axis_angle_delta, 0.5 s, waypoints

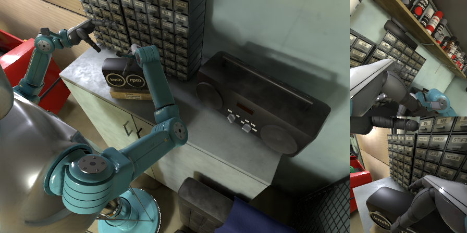R 494 84 1356, -22 55 -81, 90 43 5, 96, tips 15 -12 123, 21 106 124, 4 106 126. L 442 95 1520, 11 -98 -14, -97 -8 -21, 96, tips 15 12 123, 21 -106 124, 4 -106 125. Camera 11 -475 2019, 44 31 -84, 52 -85 -4

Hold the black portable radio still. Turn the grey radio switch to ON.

right position: 0.1 -8.2 5.9; rotation: -0.69 -0.67 0.26 11.6; thumb: 0.0 0.1 0.1; index: 0.0 -0.3 0.1; middle: 0.0 -0.2 0.0
left position: 0.0 0.0 0.0
